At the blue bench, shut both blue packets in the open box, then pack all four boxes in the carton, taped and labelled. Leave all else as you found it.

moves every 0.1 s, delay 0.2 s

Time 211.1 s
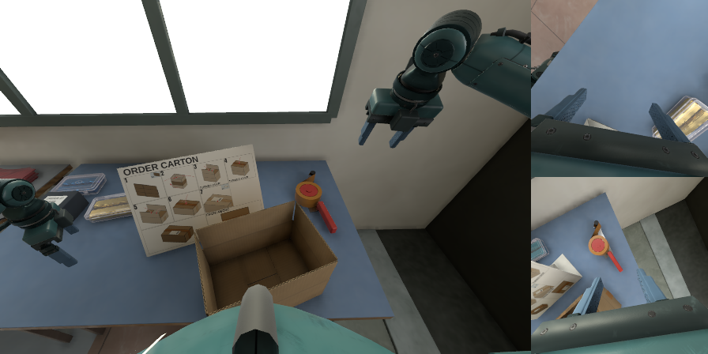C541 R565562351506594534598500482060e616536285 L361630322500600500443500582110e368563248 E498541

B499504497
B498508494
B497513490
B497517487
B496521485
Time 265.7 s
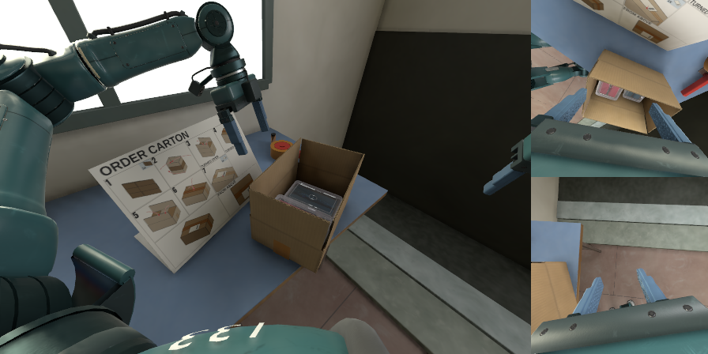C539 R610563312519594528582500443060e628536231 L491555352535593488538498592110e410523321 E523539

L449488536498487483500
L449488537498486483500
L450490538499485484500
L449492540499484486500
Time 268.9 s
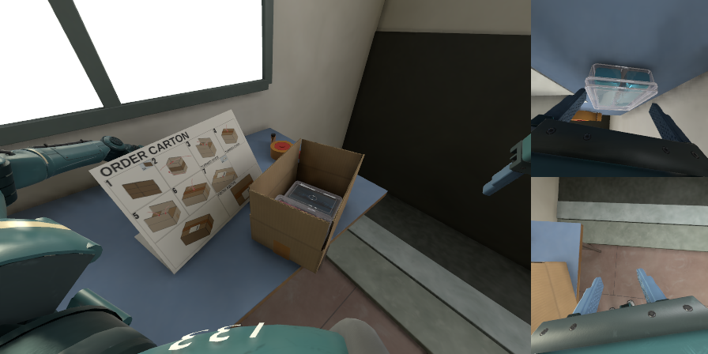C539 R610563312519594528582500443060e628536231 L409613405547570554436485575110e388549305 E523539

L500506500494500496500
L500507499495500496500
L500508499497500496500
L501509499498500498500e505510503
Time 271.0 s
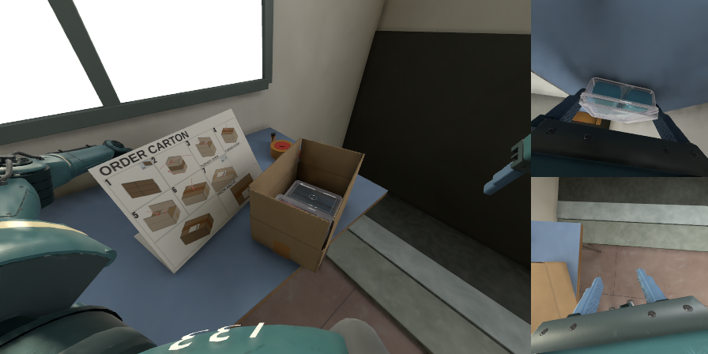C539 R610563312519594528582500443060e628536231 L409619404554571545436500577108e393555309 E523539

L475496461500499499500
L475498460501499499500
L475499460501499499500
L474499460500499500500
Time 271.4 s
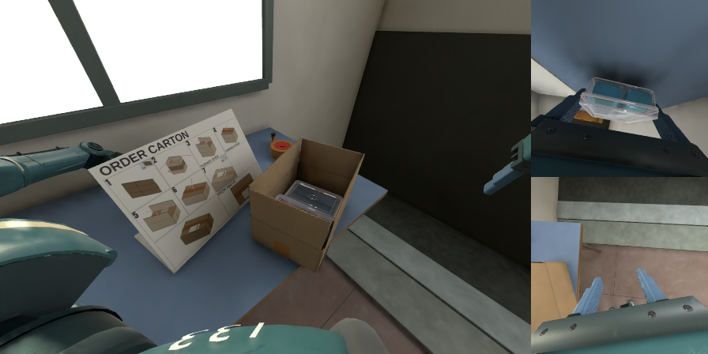C539 R610563312519594528582500443060e628536231 L402615394553571546435500576108e382548297 E523539

L474499460499499500500
L474499460500499499500
L474499460500499499500e491491467
L474499460500498500500e491498463
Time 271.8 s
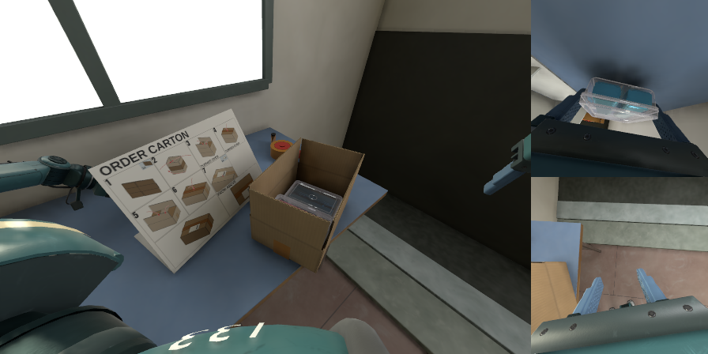C539 R610563312519594528582500443060e628536231 L390615376552571547433500574108e375541283 E523539

L476501462e492505464
L478504465e495509468
L487510478e497512481
Re500500500 L495513491e499513493
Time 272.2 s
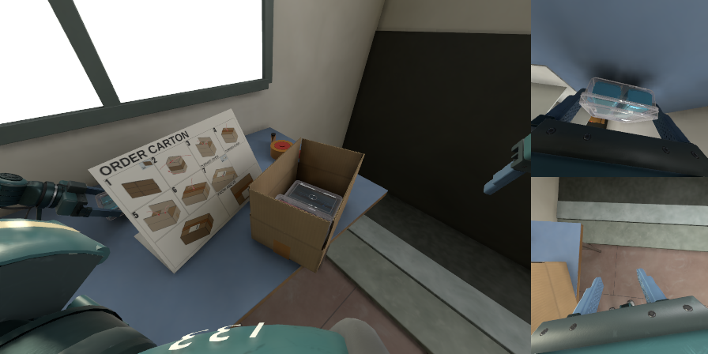C539 R610563312519594528582500443060e628536231 L378615358551571549431499573108e371540267 E523539

L499508499
hold
L500499500500499500500
hold
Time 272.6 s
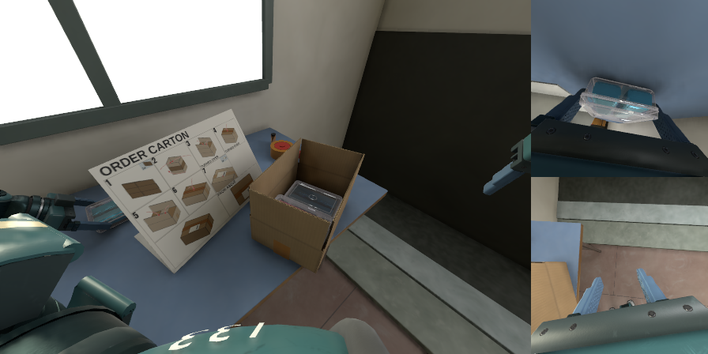C539 R610563312519594528582500443060e628536231 L374619350551571548432500573108e371544263 E523539

hold
L500500500500500499510
hold
hold
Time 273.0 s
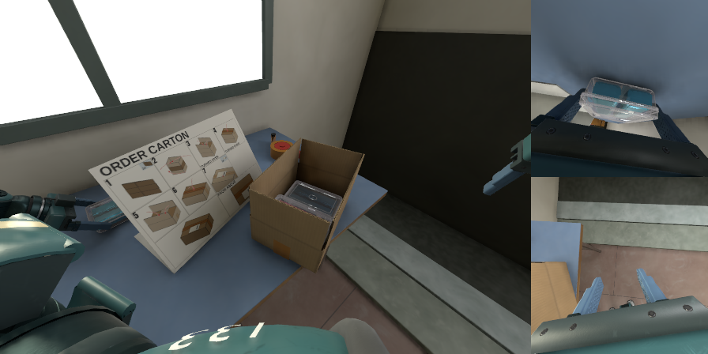C539 R610563312519594528582500443060e628536231 L374620350551571549431500572108e371544262 E523539

hold
L500500500500500501500
L502501502496500505500
L503502503491500510500e501491507
L504502503488500512500
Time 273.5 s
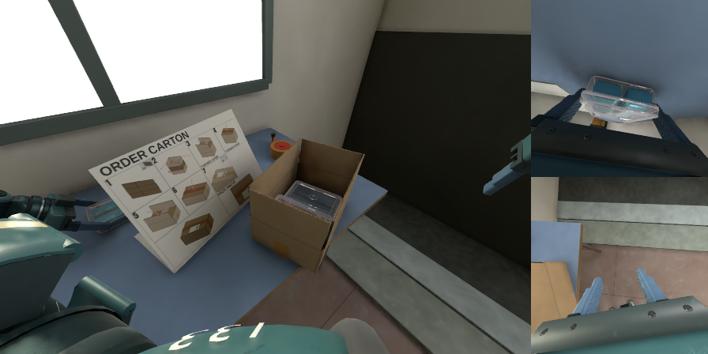C539 R610563312519594528582500443060e628536231 L374620351551571549431500572110e371544263 E523539

L503502503488500513500
L503502503488501512500
L503501503488500512500
L504501503488500512500
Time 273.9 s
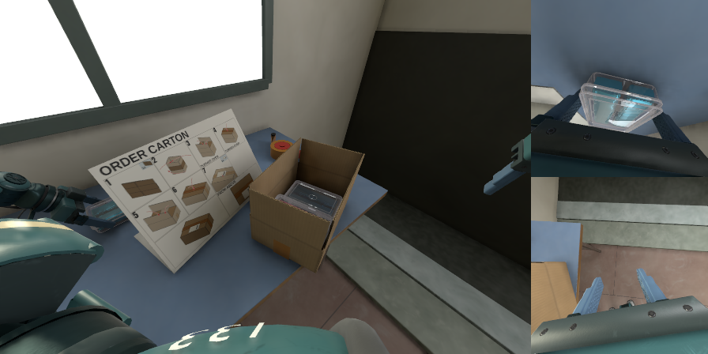C539 R610563312519594528582500443060e628536231 L375620352540584538431500572110e371539267 E523539

L503501503488500513500
L503501503488500513500
L503500502488500512500
L502500502488500512500
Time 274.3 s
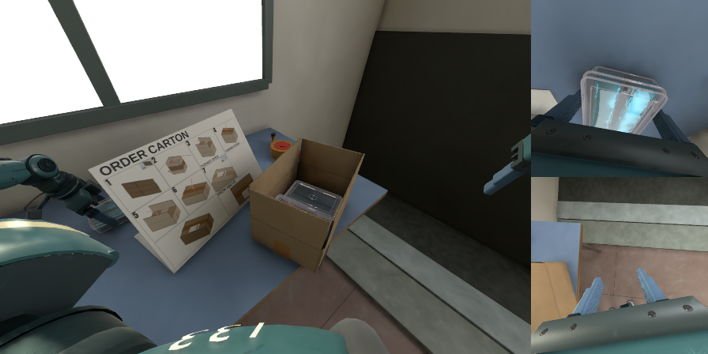C539 R610563312519594528582500443060e628536231 L376621353523595522431500573110e373537274 E523539

L502500503489500512500
L502500502493500507500
L500500501498500502500
hold
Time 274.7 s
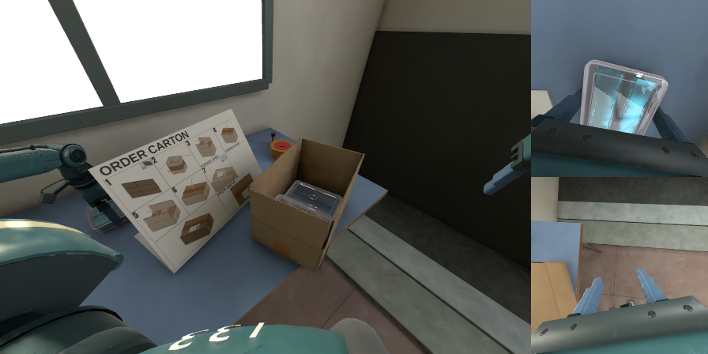C539 R610563312519594528582500443060e628536231 L377621354502600502431500572110e375540282 E523539

L500500500
L500500500500500500494
hold
L500500500500500500494
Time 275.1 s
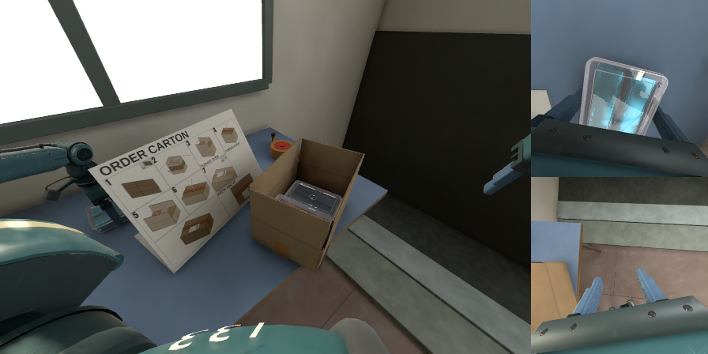C539 R610563312519594528582500443060e628536231 L378621354500600500431500572110e375541283 E523539

hold
L500500500500500500494
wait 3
L500487500
L500473500
L500467500
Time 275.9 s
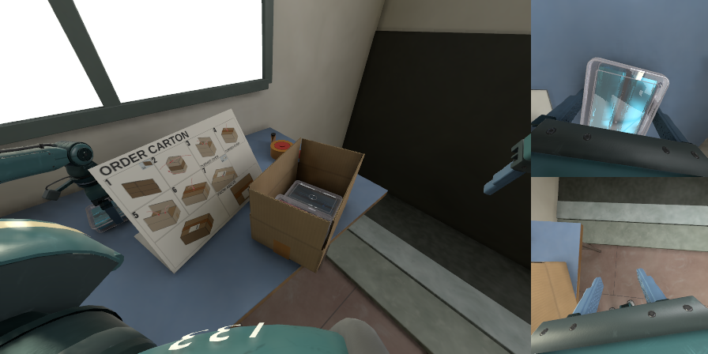C539 R610563312519594528582500443060e628536231 L378621354500600500431500572106e375541283 E523539

L502466502
L509460514502502497500
L517454526504504493500
L522451531505504492500
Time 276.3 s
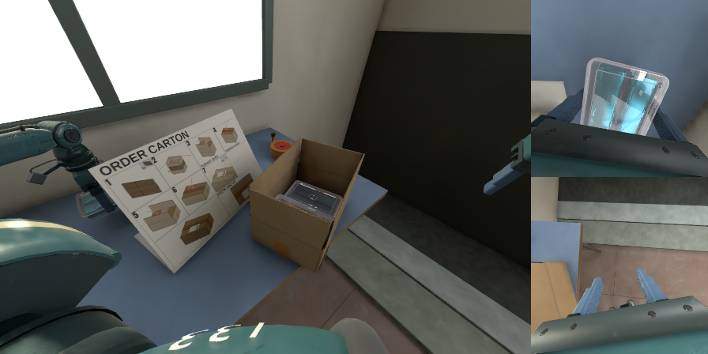C539 R610563312519594528582500443060e628536231 L378606355500600500431500573106e374539281 E523539

L524451531505504493500
L525452529505505494500
L527453528505505495500
L530453526506505496500e517501531
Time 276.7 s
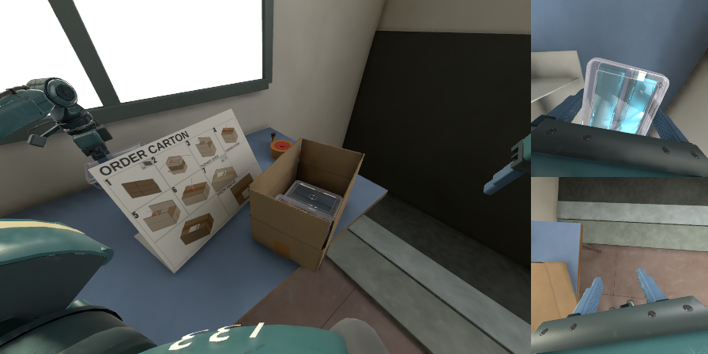C539 R610563312519594528582500443060e628536231 L388584368512599507437502577106e377542288 E523539

Re500499498 L533454524506505497500e519495529
L536456522505506498500
L539456520504506499500
L542459515504506501500
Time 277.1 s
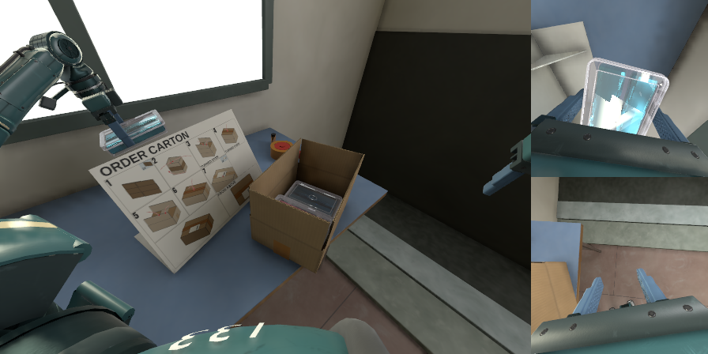C539 R610563312519594528582500443060e628536231 L401564379518597513443499582106e385542302 E523539

L545461511504507503500
L547464507503507504500e526481521
L549467503501507505500e525474516
L550470498500508507500e524469511
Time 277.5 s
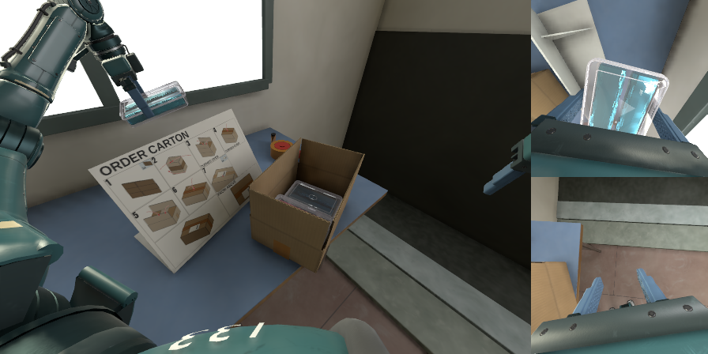C539 R610563312519594528582500443060e628536231 L420546385517597517452494587106e397537314 E523539

L552472495500508508500e526467509
L553475492499509508500e528466506
L553479489498509508500e530465504
L554481486497510509500e534466502
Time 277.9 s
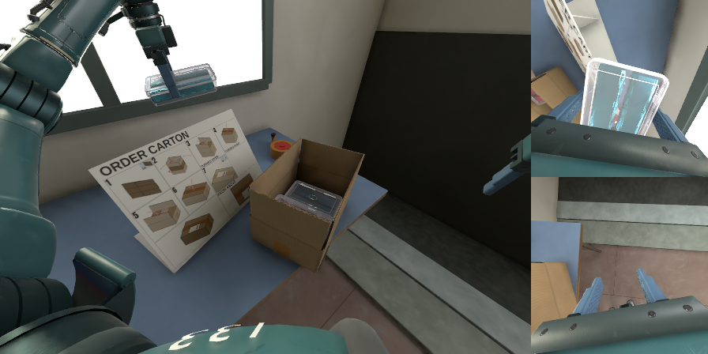C539 R610563312519594528582500443060e628536231 L443533384508599515464489592106e408524320 E523539

L554484484496511509500e539468502
L554488484496511508500e542471500
L556492483496512508500e545474498
L556497483495514507500e547482499
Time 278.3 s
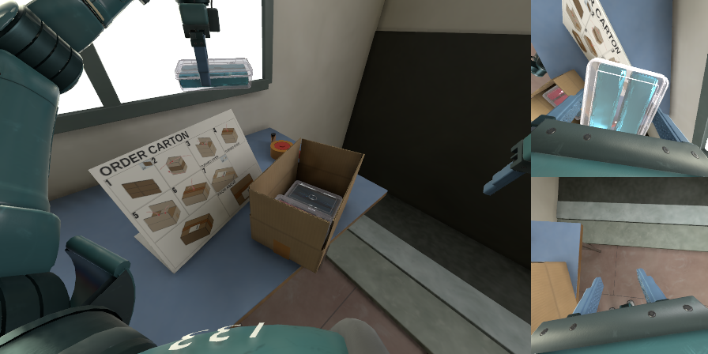C539 R610563312519594528582500443060e628536231 L463526378497599510478489597106e424510322 E523539

L556503484494515505500e547488498
L556512485495516503500e544490496
L555518486496517502500e541494495
L552525488496517500500e535504500
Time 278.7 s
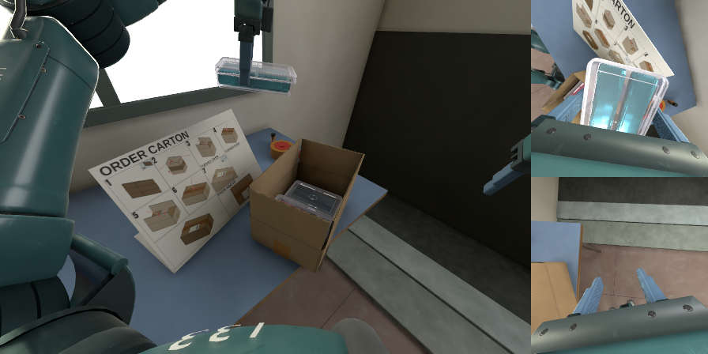C539 R610563312519594528582500443060e628536231 L491526370487599504502497600106e444501321 E523539

L549532491496517498500e529513505
L545540494496517496500e523518507
L542544496497516495500
L538547497498516494500
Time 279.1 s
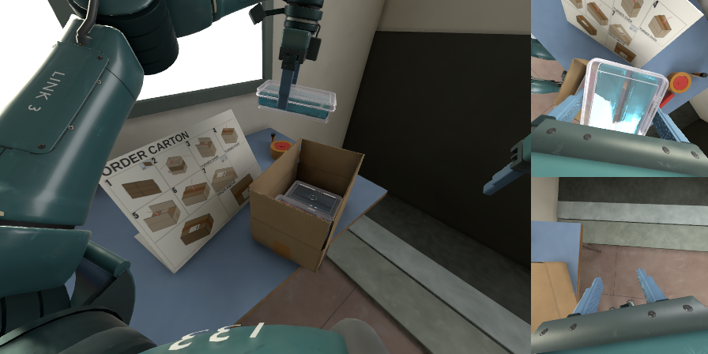C539 R610563312519594528582500443060e628536231 L511536365487599502525502597106e460502321 E523539

L534547499499515493500
L526539500499511493500
L517528500500508495500
L509514500
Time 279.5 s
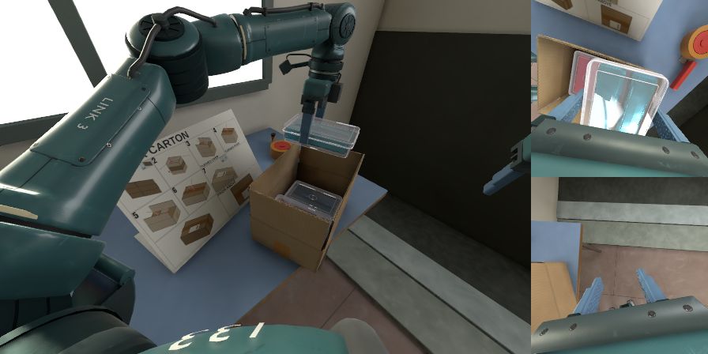C539 R610563312519594528582500443060e628536231 L530559364496600500550502587106e468512325 E523539

L502503500500501499500
hold
hold
hold
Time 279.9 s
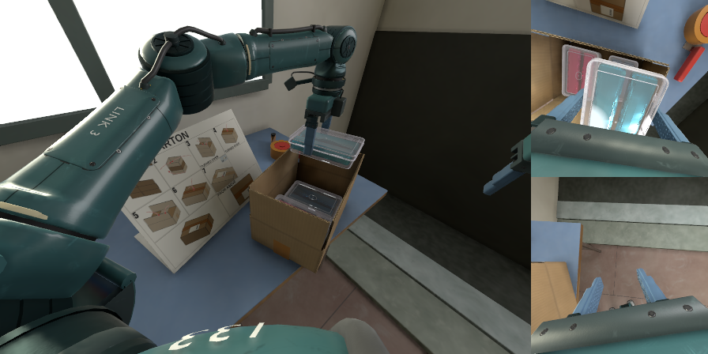C539 R610563312519594528582500443060e628536231 L533565364500600500555500584106e469517326 E523539

hold
L500513501e499503501
L500527502e499509504
L500535502e497513505
L500538501
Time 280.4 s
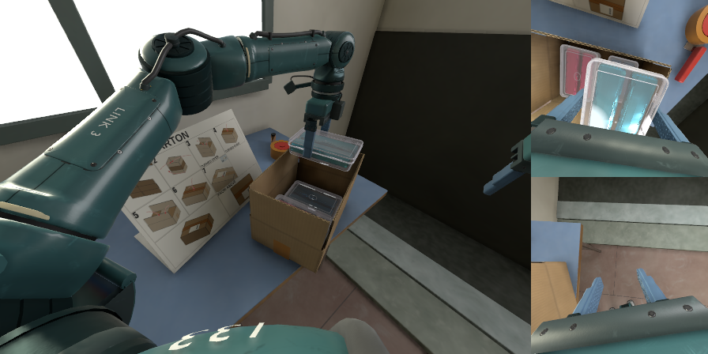C539 R610563312519594528582500443060e628536231 L533569364500600500554500584106e469517326 E523539

L500541500
L500542500
L500542499
L500541499e501518503
